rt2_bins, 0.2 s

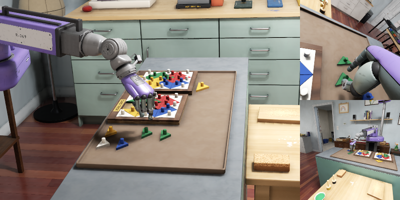R 605 -322 65, -1 0 -100, 69 -72 -1, 7, tips 15 29 122, 15 66 123, 7 36 86, -8 32 78, -18 33 70. Base. Camera 630 -1772 688, -1 93 -37, 100 -2 -6

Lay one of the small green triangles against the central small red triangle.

0 126 118 119 129 128 148 236 128 128 128 128 128 128 128 128 128 128 128 128 128 128 128 128 128 128
